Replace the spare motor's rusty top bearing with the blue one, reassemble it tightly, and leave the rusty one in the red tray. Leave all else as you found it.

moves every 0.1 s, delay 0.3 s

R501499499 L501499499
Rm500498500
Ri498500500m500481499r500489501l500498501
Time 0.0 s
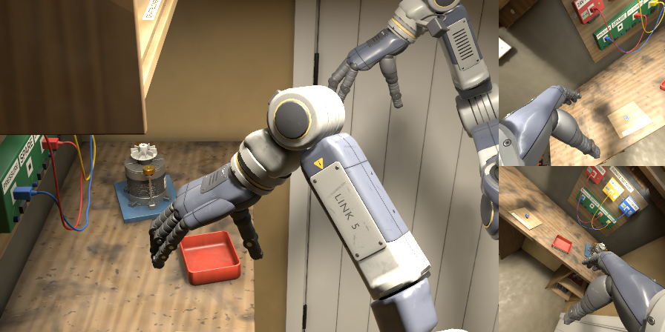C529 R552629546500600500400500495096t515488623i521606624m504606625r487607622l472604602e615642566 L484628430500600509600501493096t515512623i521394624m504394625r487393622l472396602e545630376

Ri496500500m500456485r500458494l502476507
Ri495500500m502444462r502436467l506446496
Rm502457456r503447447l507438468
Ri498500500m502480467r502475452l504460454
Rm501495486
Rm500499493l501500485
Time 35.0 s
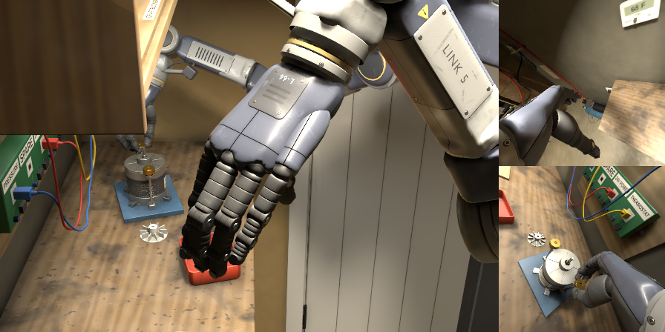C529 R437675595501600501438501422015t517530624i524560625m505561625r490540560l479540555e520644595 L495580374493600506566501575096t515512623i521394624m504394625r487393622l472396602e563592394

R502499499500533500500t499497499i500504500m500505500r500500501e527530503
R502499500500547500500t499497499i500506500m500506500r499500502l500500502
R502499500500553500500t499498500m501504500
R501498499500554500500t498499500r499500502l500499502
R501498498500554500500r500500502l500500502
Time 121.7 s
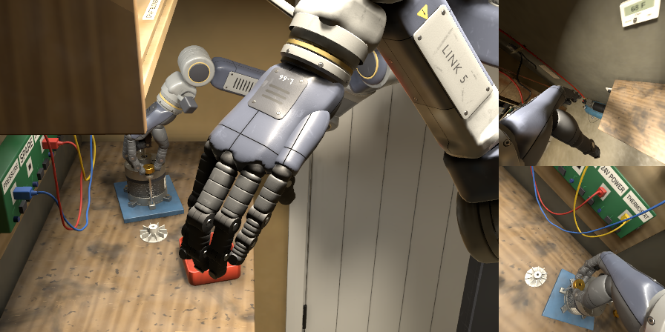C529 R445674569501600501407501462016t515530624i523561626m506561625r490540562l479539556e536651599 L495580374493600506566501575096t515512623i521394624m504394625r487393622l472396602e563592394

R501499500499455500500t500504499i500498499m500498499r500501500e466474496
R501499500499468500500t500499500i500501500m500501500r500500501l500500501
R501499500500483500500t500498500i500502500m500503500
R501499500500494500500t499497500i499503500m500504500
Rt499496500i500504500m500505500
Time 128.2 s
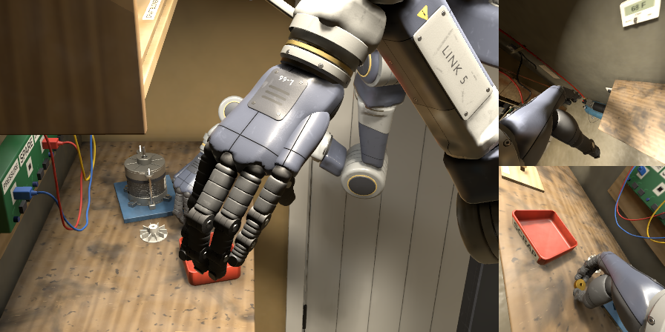C529 R471699555501600500422500437015t515530624i524559625m506562625r490543556l478542551e559677567 L495581374493600506566501575096t515512623i521394624m504394625r487393622l472396602e563592394

Rt500497500i499503500m500503500
Rt500496500i500504500m500504500
Rt500496500i500508500m500505500r500499502l501498502
Rt500498500m500503500r500498506l500499503
R501498500i500504500r500499504l501498506
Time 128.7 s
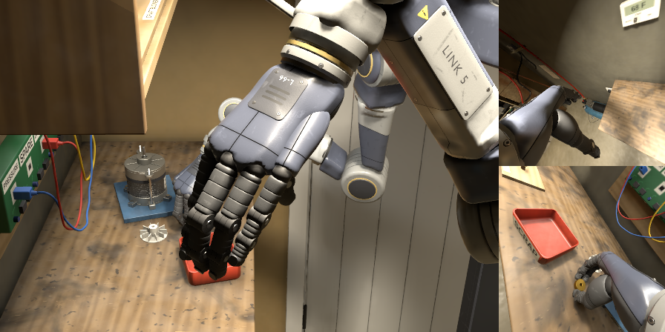C529 R471699555500600500422500437020t515528624i524561626m506565625r490543556l478542551e559678565 L495581374493600506566501575096t515512623i521394624m504394625r487393622l472396602e563592394

R501492500r500499503l500499503e496500501
R501483500r500500502l501498503e492499501
R501469501m501500500l500499503e485497506
R500457502500501500500r500500502l500499504
R497451503500502500500r500500502l500500502
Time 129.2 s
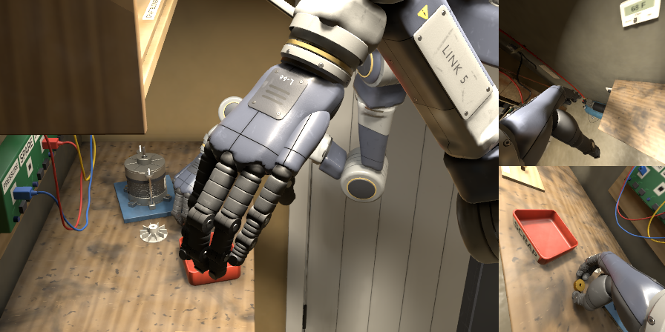C529 R471698555500600500422500437029t514524624i524569626m506569625r490541561l479540556e558678565 L495581374493600506566501575096t515512623i521394624m504394625r487393622l472396602e563592394

R494450506500505500500t501496500i500504500m500504500r500500502l500500501e472481535
R488453511500509500500m500505500r500500502e471477535
R482458517500512500500
R478468520500515500500
R476480522500517500500r500499501
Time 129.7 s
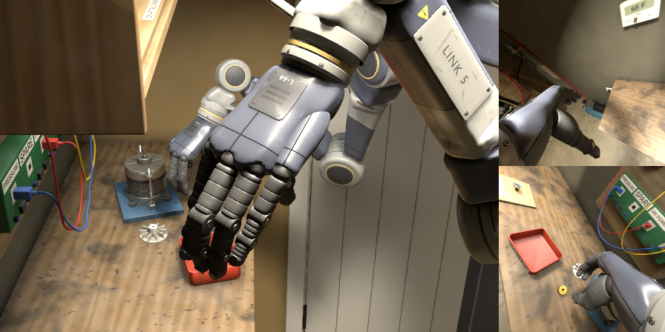C529 R469673557500600500419500442033t515523624i524571626m507571625r490541564l478539559e544670580 L495581374493600506566501575096t515512623i521394624m504394625r487393622l472396602e563592394

R475490523500518501500
R475496523500518501500
R475498523500518500500
R475499523500518500500
R476500522500518501500e489490505
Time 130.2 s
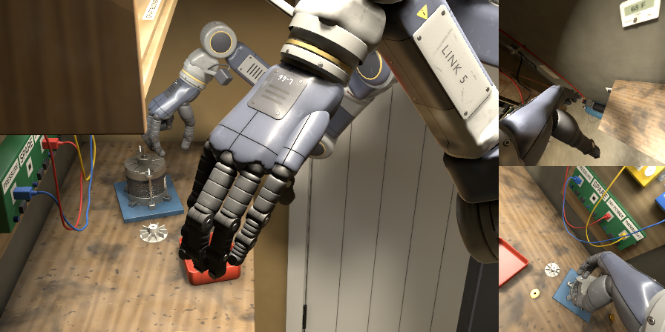C529 R456661569500600500405500468038t515521624i524573626m507574625r490540566l478539559e534662587 L495581374493600506566501575096t515512623i521394624m504394625r487393622l472396602e563592394

R478500520501516501500
R485504514501511501500
R493508507500506501500
R498506503
hold
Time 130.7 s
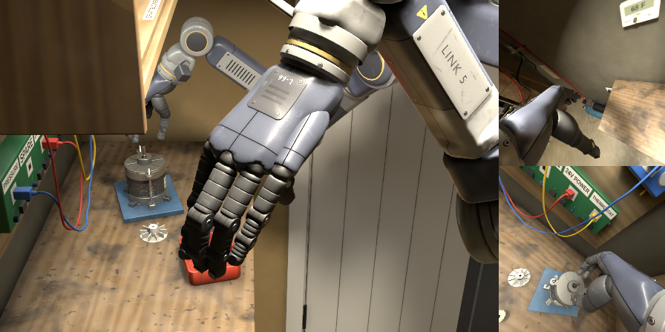C529 R442661581501600500400501500038t515521624i524573626m507574625r490540566l478539559e528658588 L495580374493600505566501575096t515512623i521394624m504394625r487393622l472396602e563592394

R502499500501500500500
hold
hold
R502504499
R502510499
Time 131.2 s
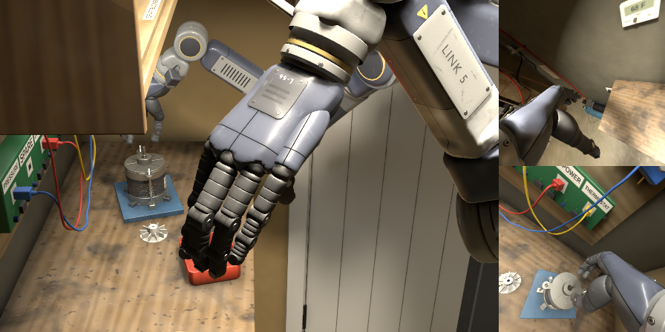C529 R441663582500600500400500503038t515521624i524573626m507574625r490540566l478539559e529658588 L495580374493600506566501575096t515512623i521394624m504394625r487393622l472396602e563592394

R502516499
R503519499
R502518500
R502513500t500504500i500495500m500496500
R501508500t500505500i500494500
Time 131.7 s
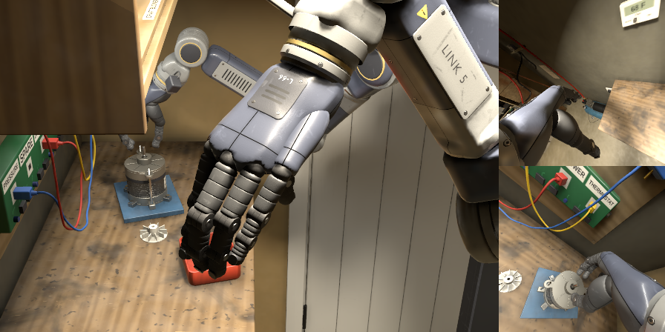C529 R441669581500600500400500503038t515521624i524573626m507574625r490540566l478539559e531662585 L495580374493600506566501575096t515512623i521394624m504394625r487393622l472396602e563592394

R501504500i500494500m500495500
R501501500t500504500i500494500m500495500
Rt500504500i500499500m500495500
Rt500499500m500495500
Rt500505499i499495499m500498499
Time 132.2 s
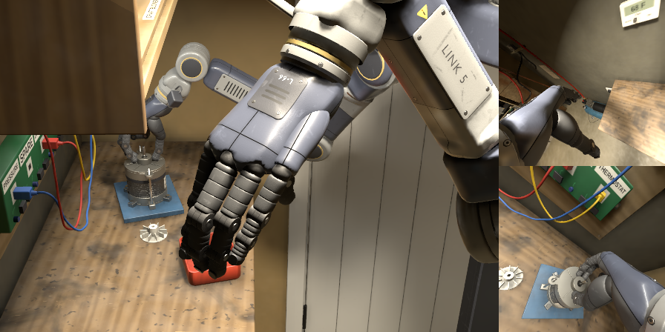C529 R441674582500600500400500503028t515525624i524568626m507569625r490540566l478539559e533664584 L495580374493600506566501575096t515512623i521394624m504394625r487393622l472396602e563592394

Rt501515496i498489497m499494497r500500498l501501498
Rt502521494i498488496m499492496r500500497
Ri498489497l501501497
Rt502520494i498489497m500492497r500500497
R501498500t502521494m500491497r500500497l500500498
R501492500i498488497r500500497l500500498
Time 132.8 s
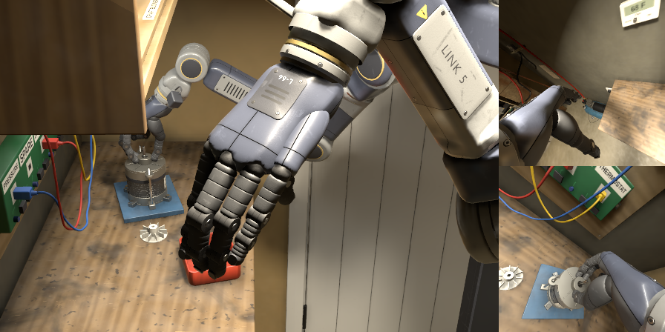C529 R441675582500600500400500503024t515527624i524565625m506566624r490540564l479540557e533664584 L495580374493600506566501575096t515512623i521394624m504394625r487393622l472396602e563592394

R501483500r500500497l500500498
R502474500t503521493i498487496r500500497l500501498
R503468500t503523492m500490496l500501498
R507462503t503526491i498485495m500488496r500501498l500501498e489483514
R515461507t503527490i498484494m500488495l500501498
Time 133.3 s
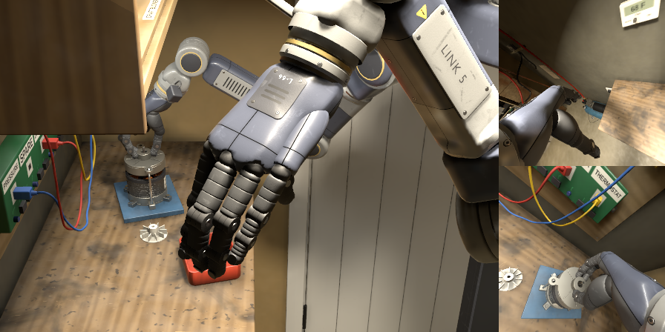C529 R441670582500600500400500503024t515527624i524565626m506566625r490540560l479540554e532663585 L495580374493600505566501575096t515512623i521394624m504394625r487393622l472396602e563592394

R530474516r500501499
R543490523i497485495r499501499
R549498527499501500500i497485495
R549500527e531512502
R546507525r500501499e532514498
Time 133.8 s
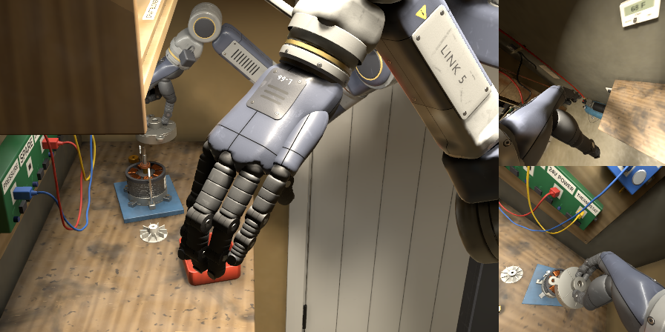C529 R453654588500600500400500503023t515527624i524565625m506566625r490541557l478542551e533658591 L495581374493600506566501575096t515512623i521394624m504394625r487393622l472396602e563592394

R541517522e530518488
R526533513e521525471
R511546505e511528456
R503553500e507526451
R501553499e508520455
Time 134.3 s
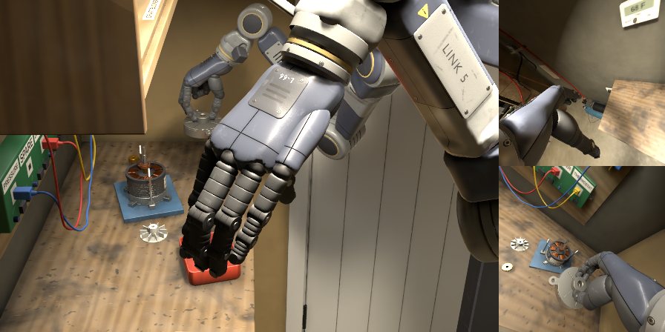C529 R474660600499600500400499504023t515527624i524565626m506566625r490542556l478542551e547665589 L495580375493600505566501575096t515512623i521394624m504394625r487393622l472396602e563592394

R501545500e508513465
R502535500
R502525500
R502517500
R501509500
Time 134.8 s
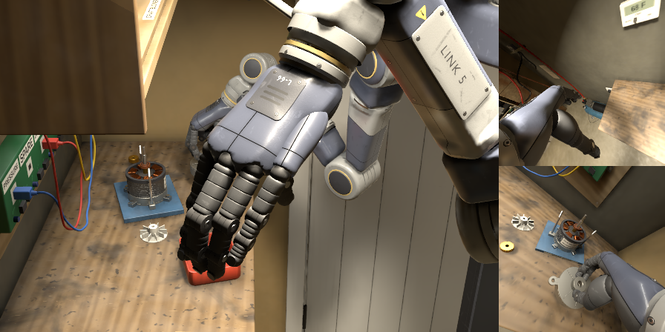C529 R475688600500600499400500504023t515528624i524565626m506566625r490542556l478542551e553678564 L495580374493600506566501575096t515512623i521394624m504394625r487393622l472396602e563592394

R500504500t502520494i498488497m499491497r500501500
R501502500t501507498i499496499m500497499
Rt500499500i500501500m500501500r500499500
Rt500498500i500502500m501502500r500499500
R501500500t500497500i500503500m500503500
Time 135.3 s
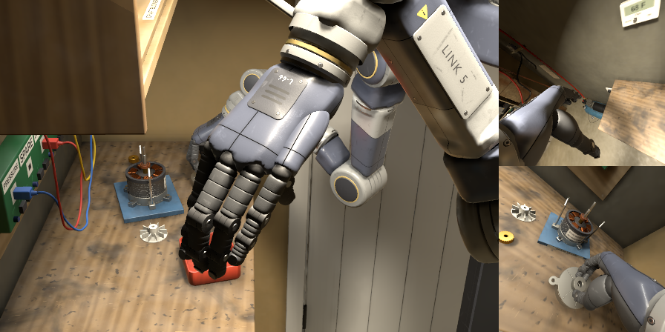C529 R475694600500600500400500504023t515527624i524565626m506566625r490542556l478542551e555679561 L495581374493600506566501575096t515512623i521394624m504394625r487393622l472396602e563592394

Rt500496500i500504500m500504500
Rt500494500i500507499m500506500r500499504l500499501
Rt500496500i500505499m500504500l501498505
Rt500498500m500502500r500499507l500499504
R501496500l500499503
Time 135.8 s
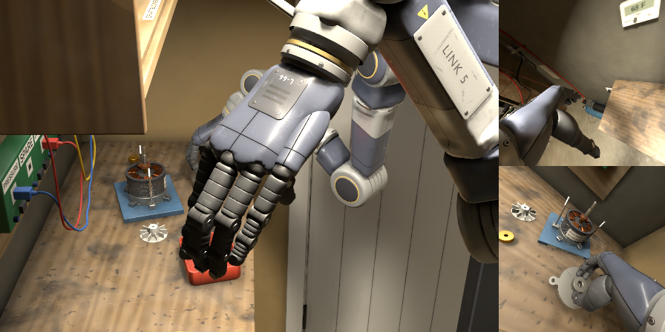C529 R475694600500600500400500504034t515522624i524571626m506571625r490541557l478541551e555679561 L495580374493600506566501575096t515512623i521394624m504394625r487393622l472396602e563592394

R501488500r500500504l500500502
R501475500r500500502
R501461500r500500502l500500502
R498451499
R493448496l500500502
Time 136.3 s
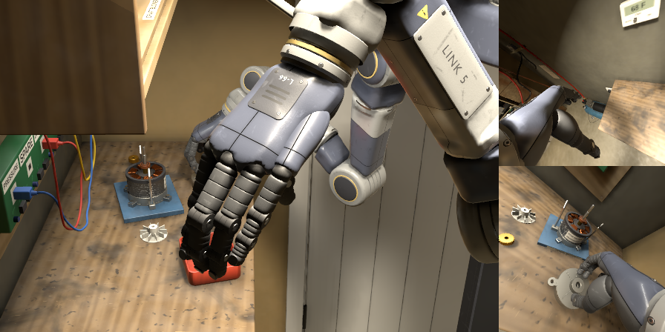C529 R475689600500600500400500504039t515520624i524574625m506574625r490540564l478540557e553678563 L495581374493600506566501575096t515512623i521394624m504394625r487393622l472396602e563592394

R484453491t500505500i500496500m500495500l501499502
R472462484e470480526
R463474478e470481519
R457487475i499500500m500499500
R455495474t501510498i499496500m500495499r500500498l500501499
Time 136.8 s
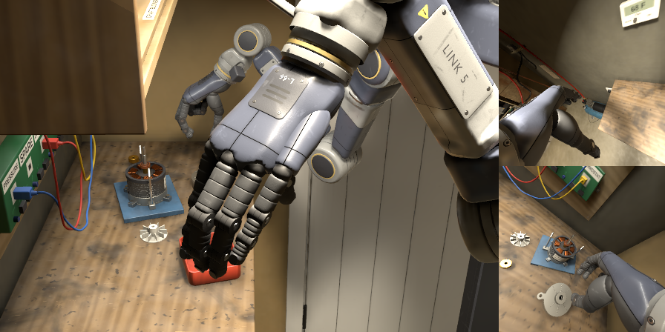C529 R470666597500600500400500504035t515522624i524572625m506571625r490540566l479539559e544672575 L495580374493600505566501575096t515512623i521394624m504394625r487393622l472396602e563592394

R456498475t500502500i499499500m500498500r499500500l500501500
R463501479t501512497i499494499m500494498r500500498l500500498
R477506487t499495501i500501500m500503500r500500501l500500501
R490508494m500503501
R498505498
